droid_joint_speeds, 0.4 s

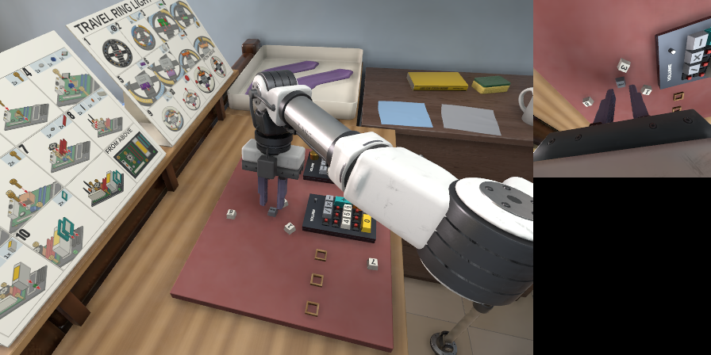R joints -52 106 89 101 82 97 45, 744 50 929, 1 21 -98, -100 5 0, 26. Torso joints 568. Camera 606 467 1387, 25 -70 -67, -96 -28 -6

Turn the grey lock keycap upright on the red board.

[-0.14, -0.15, -0.11, -0.04, -0.14, -0.12, 0.14, 0.77, 0.000]
